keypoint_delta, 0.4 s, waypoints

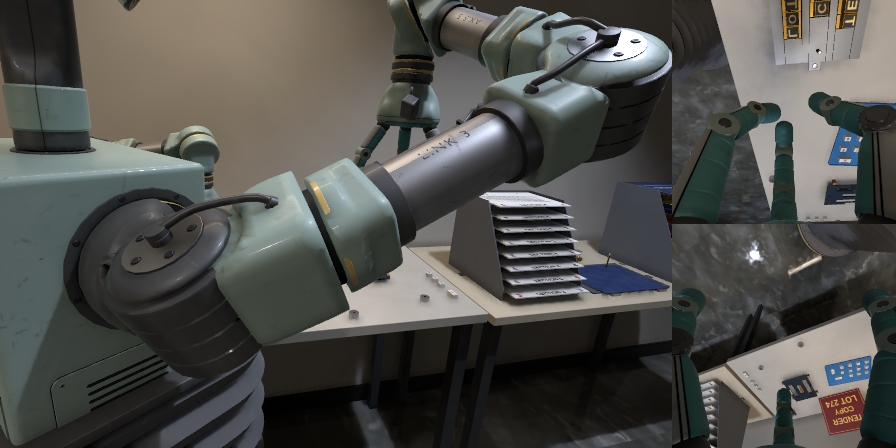R 105 108 586, 0 100 0, -78 0 63, 142, tips 0 -82 147, 71 41 147, -71 41 147. L -297 338 854, 0 100 0, -66 0 75, 23, tips 0 34 147, 10 -6 147, -10 -6 146. Base. Camera 519, 2 29 96, 100 -6 0

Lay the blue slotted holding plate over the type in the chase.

R500500500499500501499500501 L500500500502500497497500504t500500500i500500500m500500500 B598415589
